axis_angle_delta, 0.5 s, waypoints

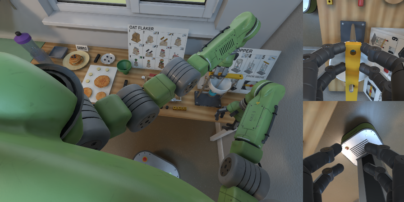R 461 -197 914, -17 12 -98, -58 -82 0, 33, tips 19 -25 147, 18 25 147, -18 24 147, -18 -25 147. L 646 -59 1022, 1 0 -100, 94 35 0, 18, tips 18 16 146, 18 -18 146, -18 -18 146, -18 16 146. Base. Head 27 62. Camera 92 28 1566, 41 22 -88, 46 -89 0

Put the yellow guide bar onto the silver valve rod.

right position: 0.0 0.0 0.0; rotation: -0.38 0.92 -0.02 0.1; gripper: 3.3; thumb: 0.0 0.0 0.0; index: 0.0 0.0 0.0; middle: 0.0 0.0 0.0; ring: 0.0 0.0 0.0
left position: 0.0 0.0 -1.2; rotation: -0.76 -0.60 0.26 0.1; gripper: 0.3; thumb: 0.0 -1.6 -0.7; index: 0.0 2.3 -1.0; middle: 0.0 2.3 -1.0; ring: 0.0 -2.1 -0.9
base: 0.0 0.0 0.0
